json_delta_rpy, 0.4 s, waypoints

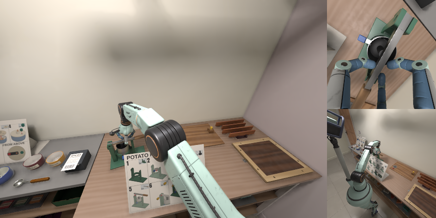R 604 358 169, 3 19 -98, 99 14 6, 28, tips 0 -22 133, 18 11 132, -19 12 133. Base. Camera 57 195 731, 84 -14 -53, -17 -99 0

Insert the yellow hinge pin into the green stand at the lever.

{"arm": {"position": {"x": 0.1, "y": 0.0, "z": 36.5}, "thumb": {"thumb_x": 0.0, "thumb_y": 0.0, "thumb_z": 0.4}, "index": {"index_x": 0.2, "index_y": -0.2, "index_z": 0.4}, "middle": {"middle_x": 0.0, "middle_y": -0.3, "middle_z": 0.3}}, "base": {"forward": 0.0, "left": -0.2, "turn_left": 0.0}}
